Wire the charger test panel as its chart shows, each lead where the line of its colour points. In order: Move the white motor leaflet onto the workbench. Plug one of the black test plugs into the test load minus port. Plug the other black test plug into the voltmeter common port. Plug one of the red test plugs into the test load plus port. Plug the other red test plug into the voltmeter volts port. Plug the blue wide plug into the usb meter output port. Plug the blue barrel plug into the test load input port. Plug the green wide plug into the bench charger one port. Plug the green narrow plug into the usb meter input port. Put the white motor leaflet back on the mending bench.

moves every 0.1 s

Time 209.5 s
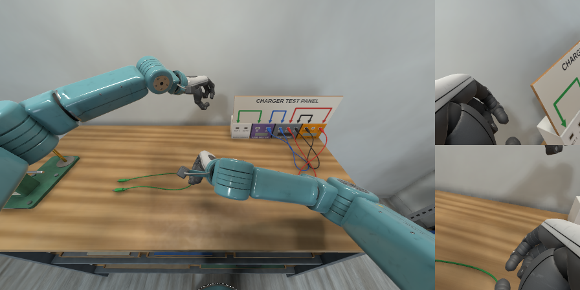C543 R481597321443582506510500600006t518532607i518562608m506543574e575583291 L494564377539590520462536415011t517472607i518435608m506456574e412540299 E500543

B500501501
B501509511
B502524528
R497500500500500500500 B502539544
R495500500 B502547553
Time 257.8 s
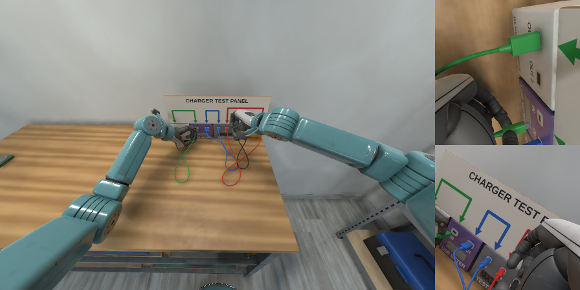C543 R515586363466590528480464591011t518528606i517565608m506544574e600561291 L479602381583508556508400502000t518464606i519445607m506455563e428590284 E500543

L500501503
Lm500500501
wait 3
L499500500
hold
hold
L499500500
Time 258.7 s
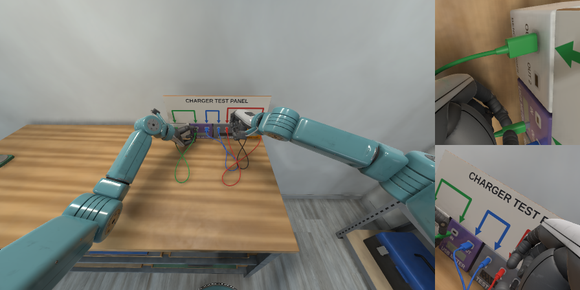C543 R515586363466590528480464591011t518528606i517565608m506544574e600561291 L478602381583508556508400502000t518464606i520445607m506455564e428590285 E500543

hold
hold
L500500503497501499500
L500500506494502498500
L500500506
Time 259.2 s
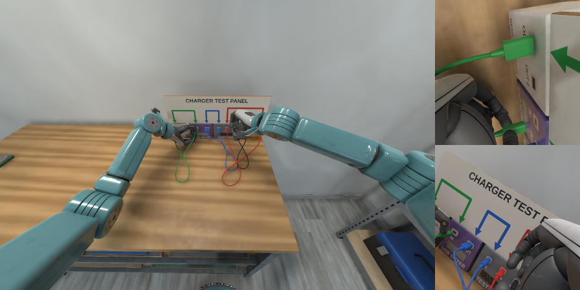C543 R515586363466590528480464591011t518528606i517565608m506544574e600561291 L478602382583509554507400506000t518464606i520445607m506455564e429588287 E500543

L500500503
hold
hold
L500500501
hold
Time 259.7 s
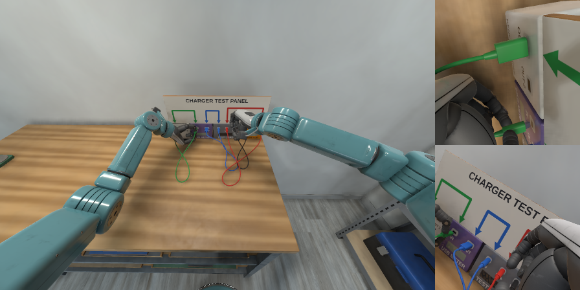C543 R515586363466590528480464591011t518528606i517565608m506544574e600561291 L478602383584509554507400507000t518464606i520445607m506455564e429586288 E500543

hold
L501500500
L501500501
L501500504
L500500505
hold
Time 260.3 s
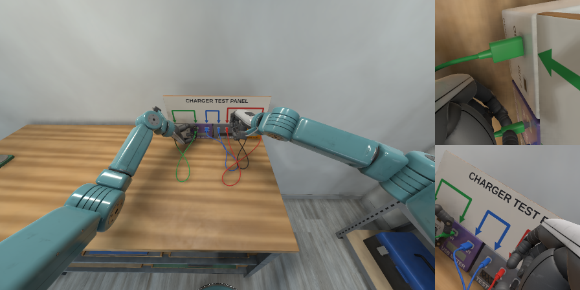C543 R515586363466590528480464591011t518528606i517565608m506544574e600561291 L478602384584509554506400507000t518463606i520445607m506455564e430585289 E500543

Lt501496498i500504498
L500500501i500505498m500500499
Lt501495498
Lt502491496i501508496
L500500501499500500500t503483490i503516490m500500502
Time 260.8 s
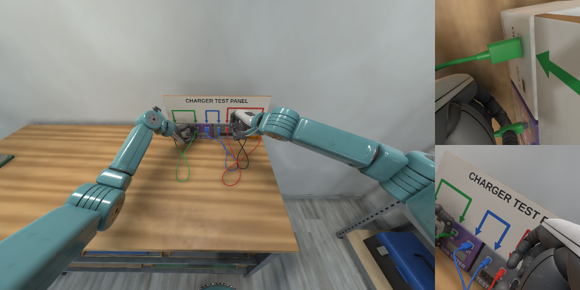C543 R515586363466590528480464591011t518528606i517565608m506544574e600561291 L478602385584509554506400507000t518463606i519445607m506455563e430585289 E500543

Lt505475482i506523482m500500501
L500500502t505474480i506524480
L500499504t505473480i506525479m500500499
L500499505
L499498506
